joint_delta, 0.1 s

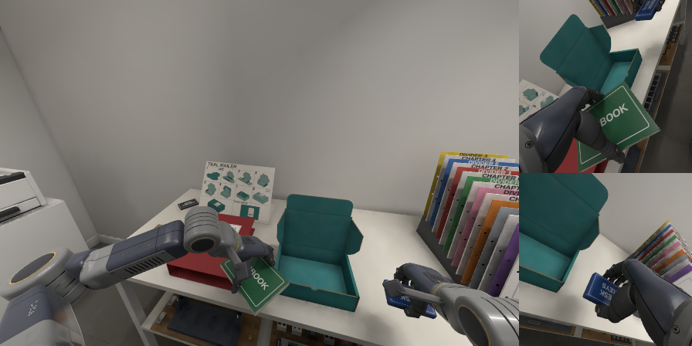R joints 31 36 -29 125 11 -107 16, 475 -234 969, 21 -2 -98, 97 -11 21, 51, tips 12 18 124, 22 84 127, 5 84 125, -12 85 121, -28 84 110. L joints 57 83 -74 119 75 -73 26, 433 130 966, 0 0 -100, -82 58 0, 96, tips 15 16 122, 21 -111 122, 4 -109 124, -12 -110 121, -28 -102 103. Torso joints 508. Base. Head 16 23. Camera 122 25 1405, 88 26 -39, 28 -96 0

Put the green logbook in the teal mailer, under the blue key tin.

R500500500500500500500485t500523494i500497500m501485497r500495499l500500500 L499501501500500499501500t500468506i500516505m500510502r500504501l500500500 E497503
